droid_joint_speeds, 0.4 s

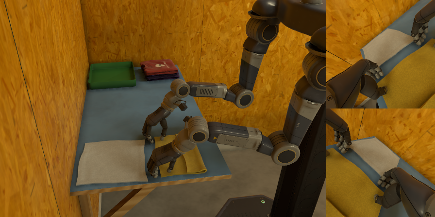R joints -9 15 -1 87 6 -64 0, 532 -95 816, 0 11 -99, 98 18 2, 30, tips 15 24 124, 21 69 126, 4 69 125, -12 70 122, -28 72 109. L joints -20 15 13 87 4 -64 -2, 533 98 817, 0 -10 -99, -99 17 -2, 30, tips 15 -24 124, 21 -69 125, 4 -69 125, -13 -70 122, -28 -71 109. Torso joints 611. Base. Camera 644 934 1564, -12 -86 -50, -99 14 -1

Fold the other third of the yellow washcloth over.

[0.00, 0.01, 0.00, -0.01, 0.00, 0.00, 0.00, 0.84, -0.001, 0.017, 0.002, 0.000, -0.025, 0.000, 0.000, -0.021, 0.000, 0.000, -0.022, 0.000, 0.000, -0.021, 0.000, 0.00, 0.01, 0.00, -0.01, 0.00, 0.00, 0.00, 0.81, -0.001, -0.015, 0.000, 0.000, 0.016, 0.000, 0.000, 0.019, 0.000, 0.000, 0.023, 0.000, -0.001, 0.021, 0.000, -0.001, 0.000, 0.000, 0.000]
